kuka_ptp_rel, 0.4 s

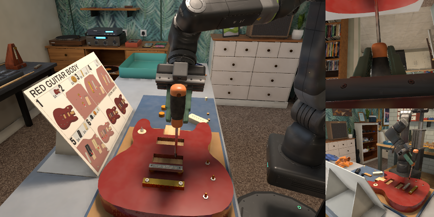R joints -39 26 68 44 70 104, 437 430 231, -18 70 -69, -97 -25 -1, 27. Torso joints 337. Camera 307 824 471, 34 -82 -47, -92 -39 0

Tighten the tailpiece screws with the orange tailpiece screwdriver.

PTP_REL {A1 2.54, A2 3.22, A3 -7.36, A4 -15.36, A5 10.56, A6 2.71}
GRIP(0.0)
